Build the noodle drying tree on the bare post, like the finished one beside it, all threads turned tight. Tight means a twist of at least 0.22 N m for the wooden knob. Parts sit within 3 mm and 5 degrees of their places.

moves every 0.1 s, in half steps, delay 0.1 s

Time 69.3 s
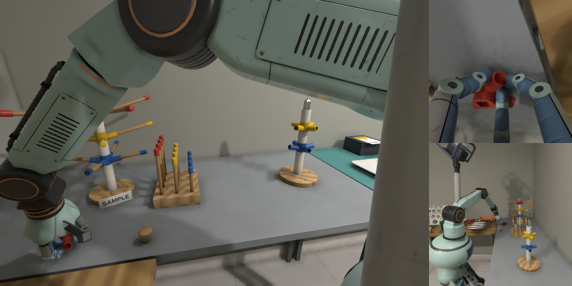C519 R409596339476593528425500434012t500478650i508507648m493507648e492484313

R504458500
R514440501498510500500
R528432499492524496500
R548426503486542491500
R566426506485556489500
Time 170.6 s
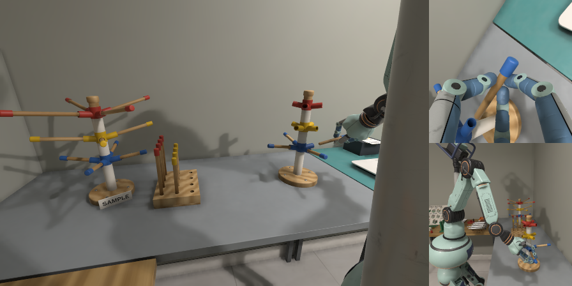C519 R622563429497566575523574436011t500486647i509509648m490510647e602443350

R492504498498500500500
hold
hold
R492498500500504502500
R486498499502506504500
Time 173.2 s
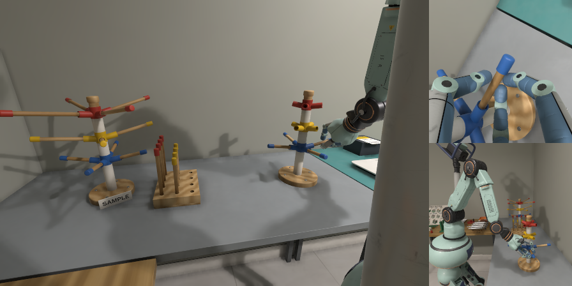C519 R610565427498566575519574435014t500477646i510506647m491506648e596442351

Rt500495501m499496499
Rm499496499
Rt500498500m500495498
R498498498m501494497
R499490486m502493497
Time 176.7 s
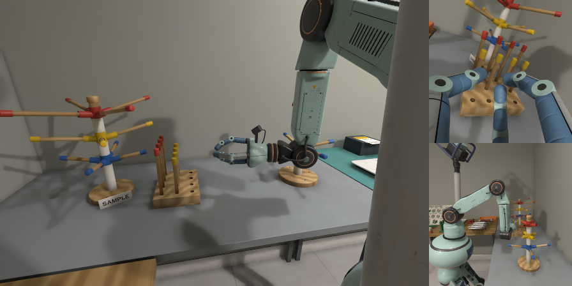C519 R497565390400503507507506600018t500471647i511506647m491505646e562476376

R422542492514490499500
R438520497508496498500
R454508500
R476500501
hold
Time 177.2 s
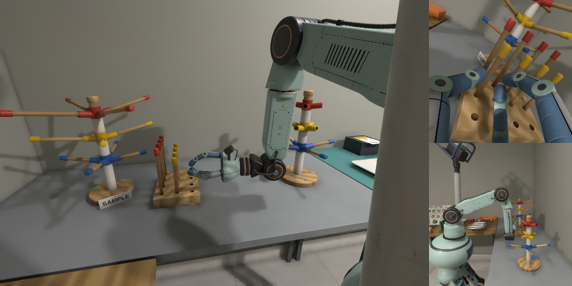C519 R482571389400503502502499600018t500471647i511506647m491505646e551483375

hold
hold
R484502501
R468504500498500500500
R462504502
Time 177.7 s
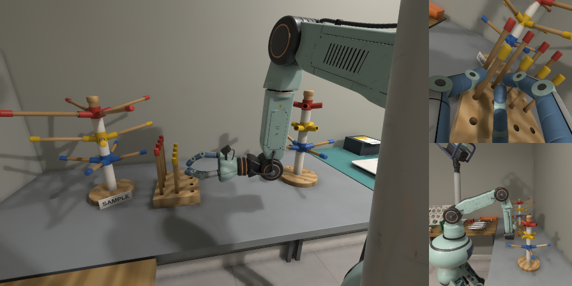C519 R479572389400504503503500600018t500471647i511506647m491505646e548483375

R460502502
R468502500
R478502501
R490500501
hold
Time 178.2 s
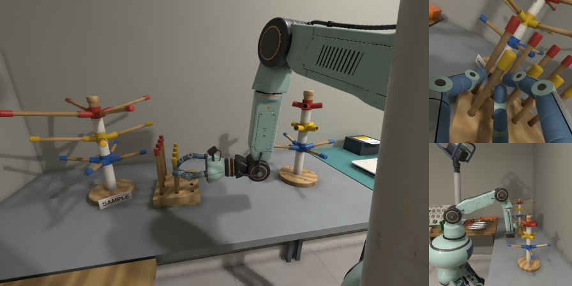C519 R471572390400504503503500600018t500471647i511506647m491505646e543484373

hold
hold
Rt500502501
hold
Rt500503501
Rt500503501
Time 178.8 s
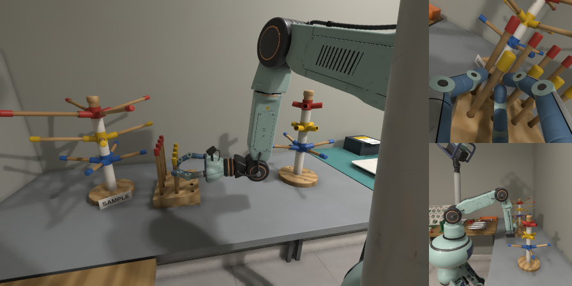C519 R471572390400504503503500600016t500474648i511506647m491505646e543484373

Rt500503501
Rt500503501
Rt500504500
Rt500505500
Rt500506499
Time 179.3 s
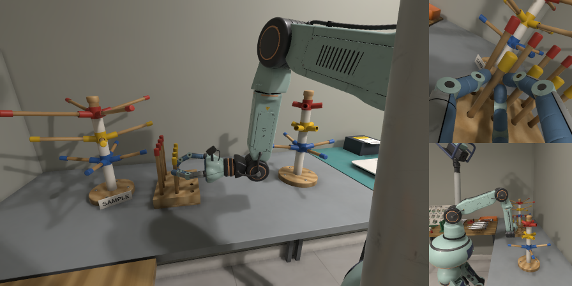C519 R471572390400504503503500600013t500479649i511506647m491505647e543484373

Rt500506499
Rt500507498
Rt500508497i500499499
Rt500509496i500498499m500498500
Rt500509496m501496500
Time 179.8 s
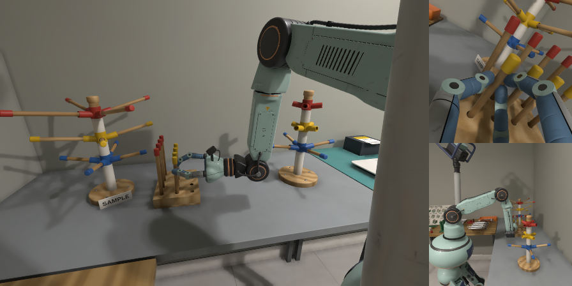C519 R471572390400504503503500600011t500483648i510508647m491507647e543484373

R498496500m500495500
R498480498m501494499
R500462496
R502450496498498500500
R504446496498496496500
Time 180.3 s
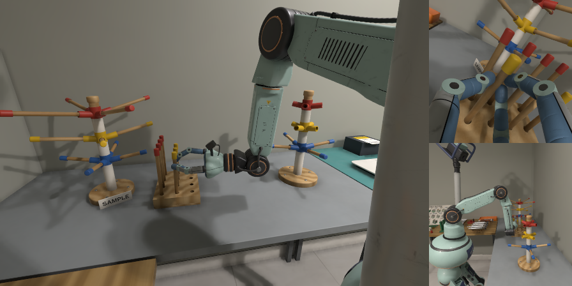C519 R471563389400504502502501600011t500484648i510508647m491506648e544477371

R520450497501486486500
R540456496501474474500
R564458501504466460500
R584460506507462450500
R597458515511462447500
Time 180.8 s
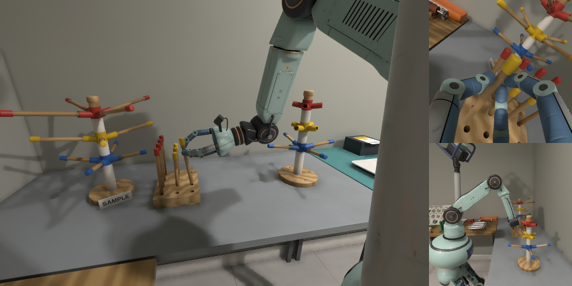C519 R485553388407531480479501598011t500484648i510508647m491506648e557456362

R605456522513464443500
R609456524515468439500
R611460524517472437500
R611464524519474437500
R609468524519476437500
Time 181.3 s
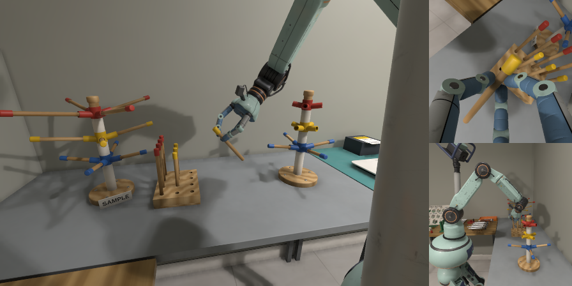C519 R515543394446577467454506589011t500484648i510508647m491506648e566440349

R607470522519476437500
R607472524519476437500
R599480527515480447500
R587490529510484458500
R563504525505490474500
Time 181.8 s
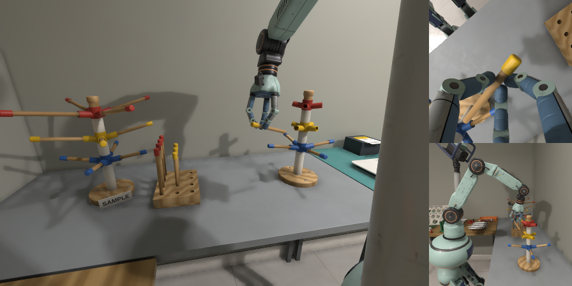C519 R545538401497597475444519580011t500484648i510508647m491506648e566435342

R541514522
R521512513
hold
hold
hold
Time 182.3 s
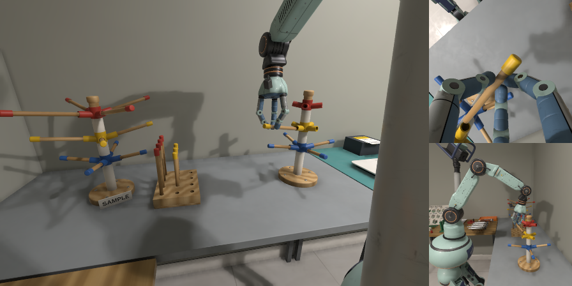C519 R549540403500597475443521580011t500484648i510508647m491506648e567437345

hold
R504500500502492498500
R508500498504486496500
R508500500504488496500
R510502505
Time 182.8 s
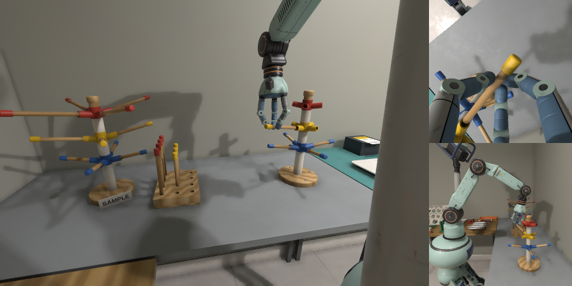C519 R550540404504597477438520576011t500484648i510508647m491506648e567436344

R512502509
R515502511
R519504513
R523506515
R523506517
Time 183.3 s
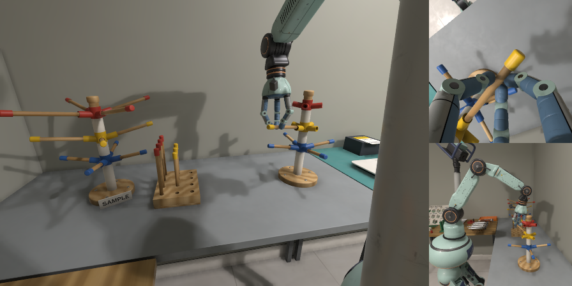C519 R555541407504597477438520576006t500489646i511506646m492503647e568437346

R521504515
R512502509t500498502
Rt500498502
hold
hold
